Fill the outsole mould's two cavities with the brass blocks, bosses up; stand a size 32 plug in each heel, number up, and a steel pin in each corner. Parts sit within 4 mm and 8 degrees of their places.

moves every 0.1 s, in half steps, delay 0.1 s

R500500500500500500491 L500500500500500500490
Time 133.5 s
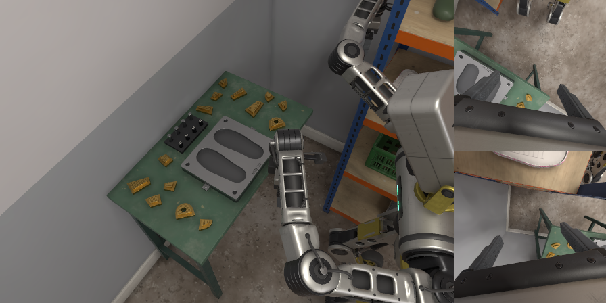C556 R608723511500600500480500402110e573684450 L524725365500600500480500402110e529683294

R495504504502496493500 L499502498500502500500
R486512509505492484483 L498504494500504500484
R468514519509482465500 L494508489500506500500
R453510529515472446491 L492512484500510500490
R436488535522466429500 L488518479500516500500
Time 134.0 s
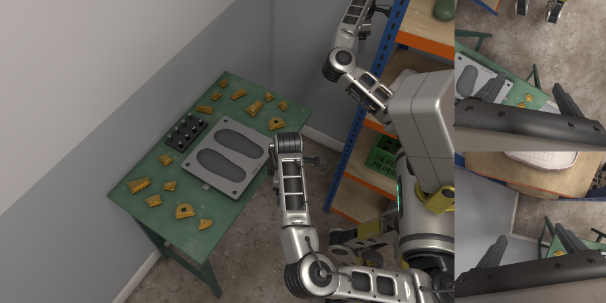C556 R603725514518598506490508401082e569689448 L523726363500600500476500403079e529684293

R427460535529464418491 L486522471500522500490
R417432530532462415500 L485526463500526500500
R410412522535464416491 L484528459500528500490
R403402512536466420500 L482530460500528500500
R399398503534468427490 L482530460500530500490
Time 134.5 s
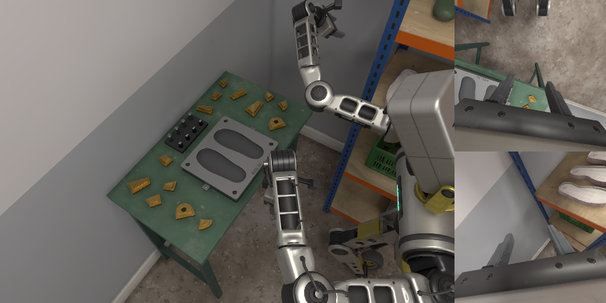C556 R582710522571555544536524410065e556709435 L519733354500600500455500410060e528689285

R394400494534472433500 L482532460499530498500
R391404484534474438500 L481530458500528500500
R386412475532474438500 L481532458498528501500
R385416467531474441500 L481530458498530501500
R380426458532474445500 L484530459500530500500e507516464
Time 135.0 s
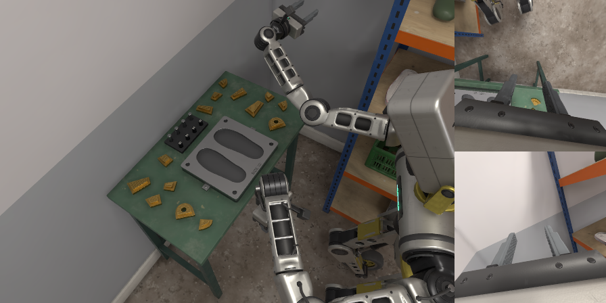C556 R552685518571492570570515431055e553720429 L514741343500600500433500426050e527696274

R378436451532476445500 L482530460500528500500e509514463
R375448443531476447500 L482532460500528500500
R373460438529478448500 L482532460500530500500
R375470431529478450500 L481530458500530500500
R377482425529478450500 L481530458500530500500
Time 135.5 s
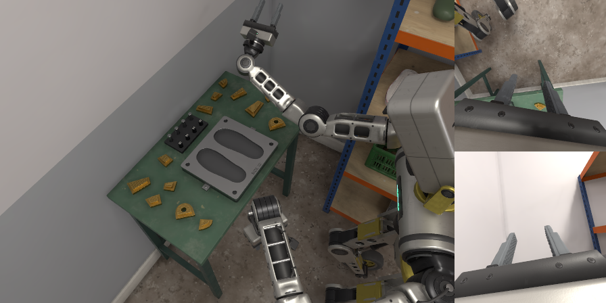C556 R518670504538444573586492449055e552726424 L509749332500600500415500447050e529701265

R378494421528480451500 L481530458500528500500
R380504414528480452500 L484532459498528501500
R385516410528482452500 L483530462498528501500
R389528409529482454500 L483528463500526500500
R395538409527482455500 L485522469500522500500
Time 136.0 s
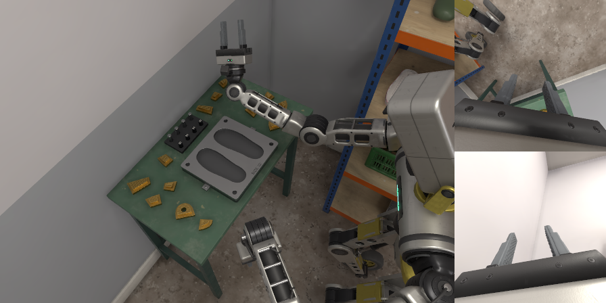C556 R486671481494419559584464459055e553733421 L504757322500600500404500471050e532706256

R399548408527484455500 L489518474500518500500
R406558405528486457500 L492512482500512500500
R413568405528486457500 L494508489500508500500
R419576405528486457500 L498504494
R426582407528486459500
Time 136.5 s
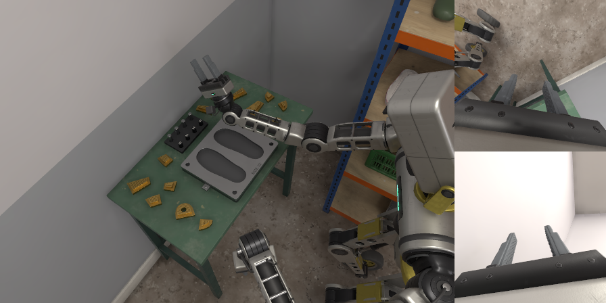C556 R460687456453419535570442459055e555740418 L502761316500600500401500484050e535709252

R433592409528488459500
R440600411528488459500
R450600416527490461500
R460596425526492464500
R472576442520492472500
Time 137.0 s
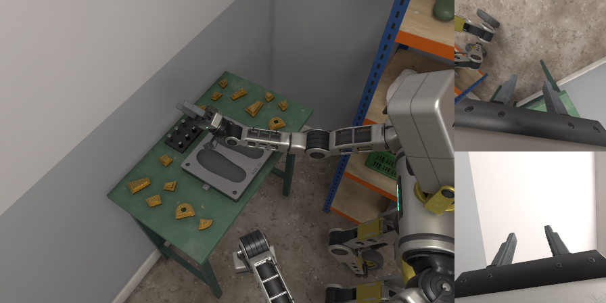C556 R444712432423436510551431449055e557746416 L502761316500600500401500484050e535709252

R483552463513494483500
R492528482508498491500
hold
hold
hold
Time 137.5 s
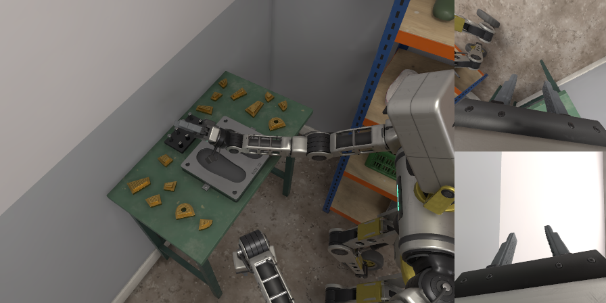C556 R441722425416445502544430444055e558749415 L502761316500600500401500484050e535709252

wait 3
R500498500
R496494501501500496500
R491490503502500493500
R487486505503502490500
R482484504504502486500
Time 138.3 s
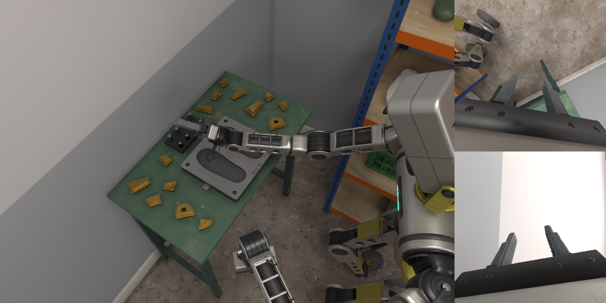C556 R439721426414448502542429443055e558748416 L502761316500600500401500484050e535709252

R481480500504502482500e496486520
R480482496506500479500e498482524
R478486493508498474500e496478525
R479488488509498471500e496476527
R485494480512496466500
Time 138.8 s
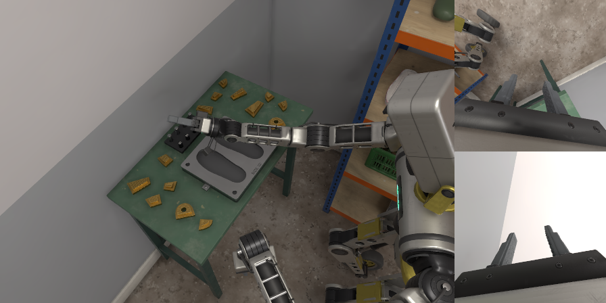C556 R434716425406466500527425439055e557744420 L502761316500600500401500484050e535709252

R490504470514492461500
R496514463517490458500
R507528458521488455500e501468535
R519544456523484450500e503470533
R533556453526482447500e505470532
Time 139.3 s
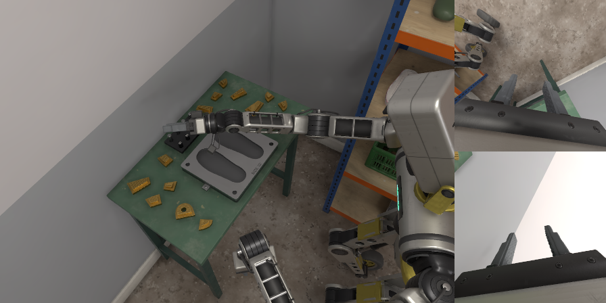C556 R433720416401503490505430429055e557737428 L502761316500600500401500484050e535709252

R548568456529480444500e505466534
R563578462531478441500e507466533
R578584469530476439500e508468531
R593586477532476438500e510470528
R604584488532474438500e509468527
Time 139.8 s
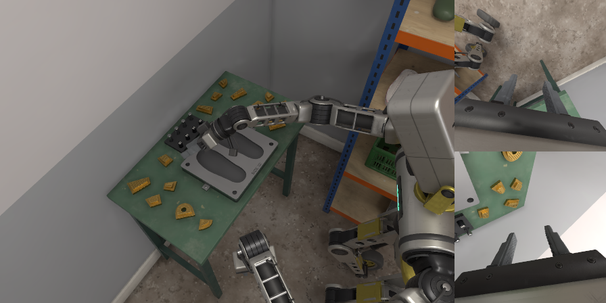C556 R449740406420557480489454412055e559729437 L502761316500600500401500484050e535709252

R612578500531474441500e509470527
R616570511529476442500e510478522
R616558518527478444500e511480520
R611546521524480447500e510478518
R603534522520482453500e510476518
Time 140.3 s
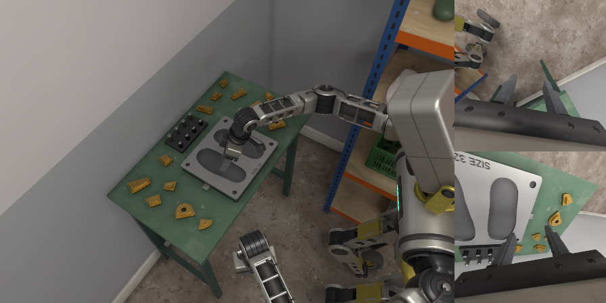C556 R479758407464593488493485401055e562722444 L502761316500600500401500484050e535709252

R591526524517484458500e509482514
R575518523516486465500e508488510
R559510518512490473500e507492508
R542506511506492481500e504496505
R523504507504496488500e500498500
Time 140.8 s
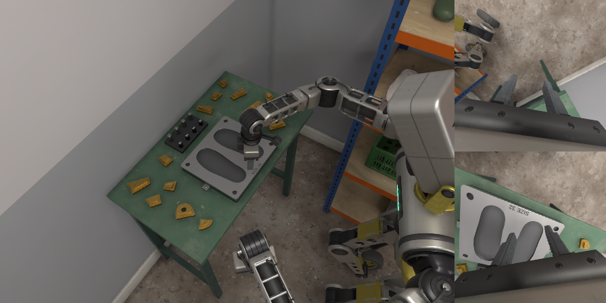C556 R500764412496600499503499400055e565718448 L502761316500600500401500484050e535709252

R510502503e500496500
hold
hold
hold
R498496501 L500496500
R498484501e500486500 L500486500e500480500
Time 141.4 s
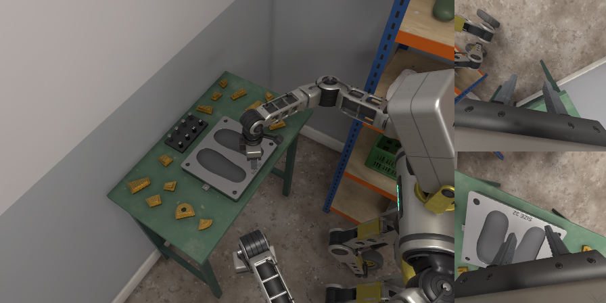C556 R503764413500600500504500400055e565717448 L502761316500600500401500484050e535709252

R500468500e500468500 L500468500e500462500
R500454500e500456500 L500454500e500452500
R500446500e500452500 L500446500e500452500
R500448500e500452500 L500448500e500454500
R500450500e500454500 L500450500e500454500
